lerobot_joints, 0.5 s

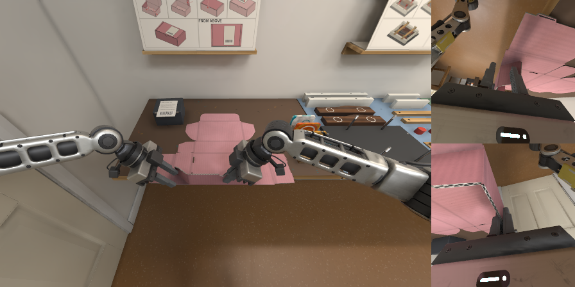R joints 51 38 -70 110 73 -67 -28, 382 -35 44, 0 50 -87, -100 0 0, 3. L joints 68 59 -93 111 98 -48 -49, 384 134 42, 0 -57 -82, 100 1 0, 32. Torso joints 468. Base. Head 0 47. Camera 120 0 481, 68 0 -73, 0 -100 0
{"right_j1.pos": 50.7, "right_j2.pos": 38.5, "right_j3.pos": -69.5, "right_j4.pos": 110.0, "right_j5.pos": 73.1, "right_j6.pos": -67.3, "right_j7.pos": -27.6, "right_grip.pos": 2, "left_j1.pos": 68.4, "left_j2.pos": 58.8, "left_j3.pos": -92.9, "left_j4.pos": 110.5, "left_j5.pos": 98.2, "left_j6.pos": -47.7, "left_j7.pos": -48.5, "left_grip.pos": 29, "t1.pos": 468.1, "forward.pos": 0.0, "left.pos": 0.0, "turn_left.pos": 0.0, "pan.pos": 0.0, "tilt.pos": 47.0}

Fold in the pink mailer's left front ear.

{"right_j1.pos": 50.7, "right_j2.pos": 38.4, "right_j3.pos": -69.6, "right_j4.pos": 109.9, "right_j5.pos": 73.4, "right_j6.pos": -67.4, "right_j7.pos": -27.8, "right_grip.pos": 0, "left_j1.pos": 69.4, "left_j2.pos": 51.0, "left_j3.pos": -93.2, "left_j4.pos": 108.1, "left_j5.pos": 94.1, "left_j6.pos": -47.2, "left_j7.pos": -41.3, "left_grip.pos": 48, "t1.pos": 468.0, "forward.pos": 0.1, "left.pos": -0.1, "turn_left.pos": 0.0, "pan.pos": -0.1, "tilt.pos": 46.9}
